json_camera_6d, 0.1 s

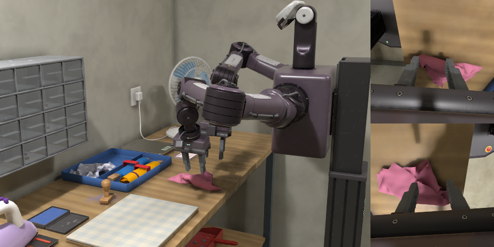R 104 115 1564, -5 99 14, 91 10 -39, 47. L 33 147 1411, 14 87 48, -89 -10 44, 43. Base. Camera 1405, -1 -97 -24
{"right": {"position": [0.104, 0.115, 1.564], "rotation": [0.405, -0.104, 0.909, 0.913, 0.101, -0.395], "gripper": 0.047}, "left": {"position": [0.033, 0.147, 1.411], "rotation": [-0.427, 0.488, -0.761, -0.894, -0.100, 0.437], "gripper": 0.043}, "base": [0.000, 0.000, 0.000]}

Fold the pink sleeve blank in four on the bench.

{"right": {"position": [0.100, 0.104, 1.583], "rotation": [0.413, -0.127, 0.902, 0.910, 0.099, -0.403], "gripper": 0.050}, "left": {"position": [0.043, 0.150, 1.418], "rotation": [-0.430, 0.470, -0.771, -0.894, -0.098, 0.438], "gripper": 0.043}, "base": [0.000, 0.000, 0.000]}
